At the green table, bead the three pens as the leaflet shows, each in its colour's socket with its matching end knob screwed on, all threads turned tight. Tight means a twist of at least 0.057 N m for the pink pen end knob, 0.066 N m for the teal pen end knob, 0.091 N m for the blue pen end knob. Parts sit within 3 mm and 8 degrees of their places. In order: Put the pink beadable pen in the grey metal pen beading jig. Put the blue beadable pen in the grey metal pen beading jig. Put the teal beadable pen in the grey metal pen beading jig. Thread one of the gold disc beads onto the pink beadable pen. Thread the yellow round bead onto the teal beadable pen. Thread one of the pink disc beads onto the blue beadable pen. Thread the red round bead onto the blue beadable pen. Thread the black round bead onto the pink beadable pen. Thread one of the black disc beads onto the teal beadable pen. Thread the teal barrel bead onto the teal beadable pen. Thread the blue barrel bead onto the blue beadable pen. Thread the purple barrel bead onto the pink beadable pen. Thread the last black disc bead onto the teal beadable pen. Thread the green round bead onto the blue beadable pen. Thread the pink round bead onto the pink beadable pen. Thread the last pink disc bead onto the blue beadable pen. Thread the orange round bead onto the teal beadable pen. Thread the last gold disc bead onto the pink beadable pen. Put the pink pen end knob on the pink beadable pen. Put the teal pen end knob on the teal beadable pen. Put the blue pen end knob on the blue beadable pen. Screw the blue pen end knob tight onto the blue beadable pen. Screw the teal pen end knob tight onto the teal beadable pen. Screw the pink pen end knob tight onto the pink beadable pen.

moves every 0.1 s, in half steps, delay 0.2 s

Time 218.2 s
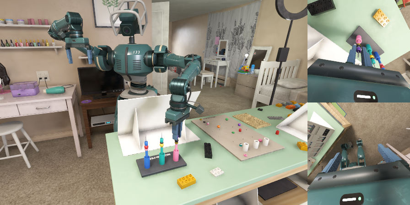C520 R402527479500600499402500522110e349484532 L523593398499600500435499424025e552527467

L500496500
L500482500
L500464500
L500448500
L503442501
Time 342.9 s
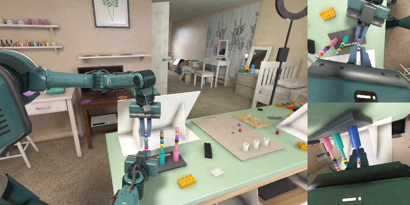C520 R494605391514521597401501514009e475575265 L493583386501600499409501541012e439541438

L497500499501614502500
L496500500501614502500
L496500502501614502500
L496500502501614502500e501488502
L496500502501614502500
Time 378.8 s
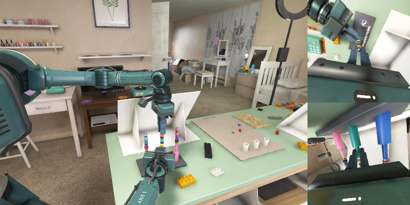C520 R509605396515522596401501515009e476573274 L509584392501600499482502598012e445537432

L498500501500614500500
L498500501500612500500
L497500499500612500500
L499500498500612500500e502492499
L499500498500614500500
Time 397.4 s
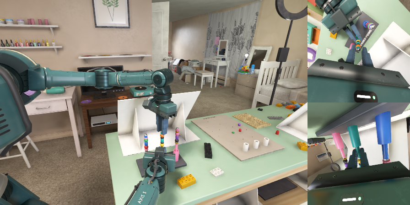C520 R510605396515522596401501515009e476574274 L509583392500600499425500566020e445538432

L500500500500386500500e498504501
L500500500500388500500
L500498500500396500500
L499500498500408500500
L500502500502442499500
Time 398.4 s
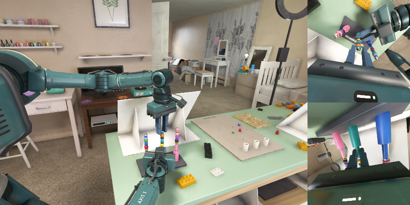C520 R510605396515522596401501515009e476574274 L509583392500600499421500439020e445541431

hold
hold
L500500500500504500500
L500500500500534500500
L500500500498570501500
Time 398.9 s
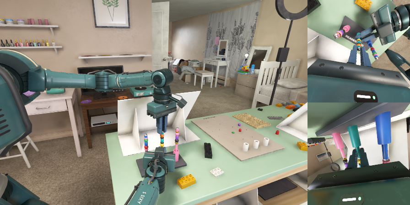C520 R509605396515522596401501515009e476574274 L509583392500600500420500439012e445541431

L499500498498594501500e500486504
L499500498500606500500
L497500499500612500500
L497500499499612503500
L497500499499612503500
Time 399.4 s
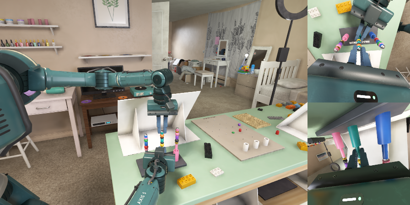C520 R509605396515521597401501515009e476574274 L509583392501600499402501519012e445539432

L497500499501612502500
L497500499501614502500e501488502
L498500501501614502500
L496500502501612502500
L496500502501612502500
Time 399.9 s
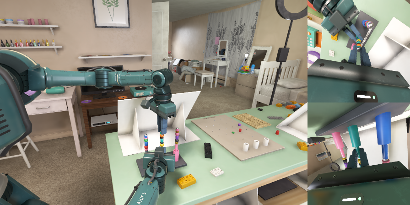C520 R509605396515522597401502515009e476574274 L509583392501600499467501594012e445537432

L496500502501612502500
L496500502501612502500e501488502
L497500503501612502500
L497500503501612502500
L497500503501612502500
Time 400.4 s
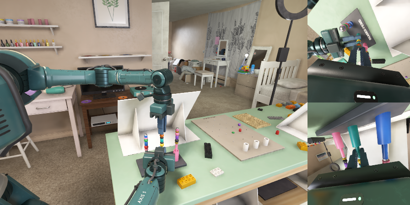C520 R509605396515522596401502515009e476573274 L509583391501600499565500576012e445535432

L497500503501612502500
L497500503501612502500e502492499
L499500503503612501500
L499500503503612501500
L499500503501614502500
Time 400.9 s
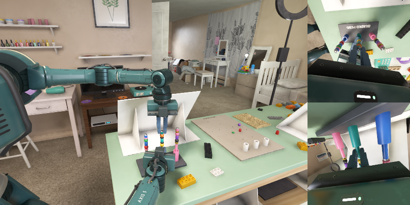C520 R510605396515523596401501515009e476573274 L509583391501600499599499483012e445534432

L499500503500614500500e501492502
L499500503500612500500
L499500503500612500500
L499500503500612500500
L501500502500604500500
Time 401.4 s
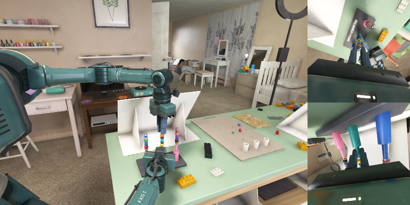C520 R510605396515522596401501515009e476573274 L509583392500600499525499403012e445533433

L500500500502592499510e504490498
L500500500502558499508
L500500500500522500500
hold
L500500500500496500500
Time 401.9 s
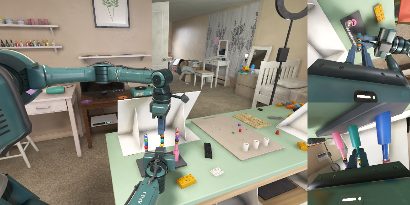C520 R510605396515522596401501515009e476574274 L509583392501600499470499405020e445532433

L500500500500476500500
L500500500500452500500
L500500500500424500500
L500500500500402500500
L500500500500392500500e500498500
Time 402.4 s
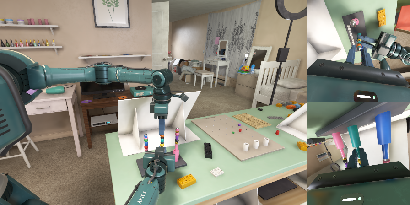C520 R510605396515522596401501515009e476574274 L509583392501600499504499400020e445533433

L500500500500390500500
L500498500500390500500
L500500500500390500500
L500500500500390500500
L500500500500390500500e498502501
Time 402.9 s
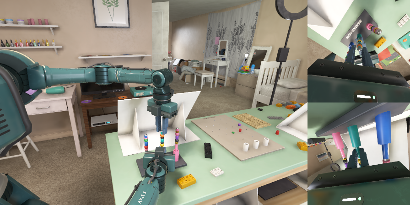C520 R510605396515522596401501515009e476574274 L509583392501600499587499450020e445534433

L500502500500388500500
L500500500500388500500
L500500500500390500500
L500500500500390500500e500498500
L500500500500390500500
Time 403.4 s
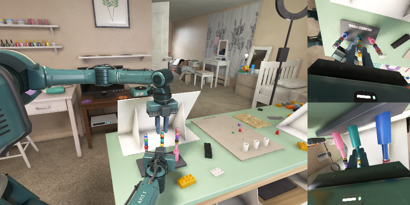C520 R510605396515522596401501515009e476574274 L509583392500600499588500548020e445535432

L500500500500390500500
L500500500500390500500
L500500500500390500500
L500500500499390498500e500504500
L500500500499388498500
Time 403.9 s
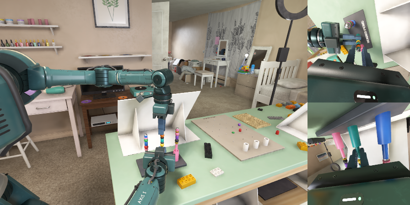C520 R510605396515522596401501515009e476574274 L509583392500600499505501600020e445537432

L500500500500388500500
L500500500500390500500
L500500500500390500500e498504501
L498500501500392500500
L500500500500408500500
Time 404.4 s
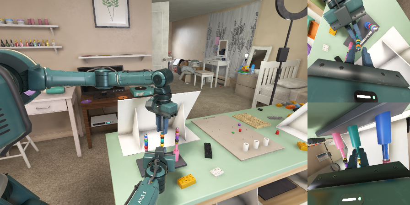C520 R510605396515522596401501515009e476574274 L509583392500600499417501556020e445538431

L500502500500430500500
L500500500500460500500
hold
L500500500499498498500
hold
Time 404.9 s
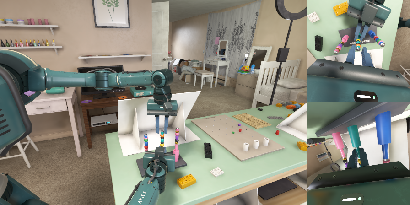C520 R510605396515522596401501515009e476574274 L509583392500600499400500506020e445540431

L500500500500500500500
L500500500500500500480
hold
L500500500
hold
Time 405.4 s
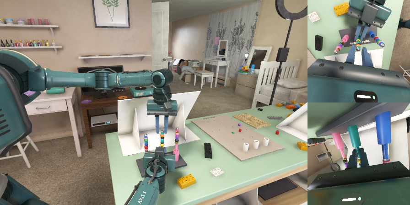C520 R509605396515522596401501515009e476574274 L509583392501600499400501506013e445540431

L498500501501504502500
L498500501501532502500
L498500501501566502500e501488502
L498500501500592500500
L498500501501606502500
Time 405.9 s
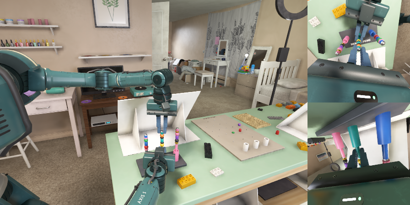C520 R509605396515522596401501515009e476574274 L509583392501600499404501529012e445539432

L498500501501612502500
L498500501501612502500
L498500501501602502500
L498500501501590502500e501486502
L498500501501572502500
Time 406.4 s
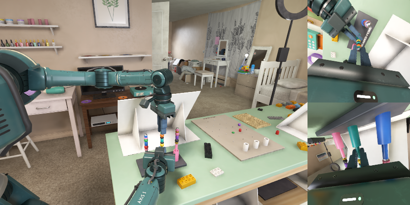C520 R509605396515522596401501515009e476574274 L509583392501600499478501598012e445538432

L498500501501554502500
L498500501501546502500
L498500501500544500500
L498500501500544500500
L498500501501544502500
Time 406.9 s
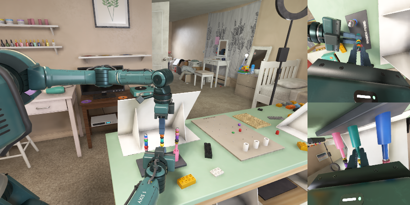C520 R509605396515522596401501515009e476573274 L509583392501600499522501598012e445536432

L498500501501544502500
L498500501500542500500
L498500501500542500500
L498500501501544502500
L498500501501544502500
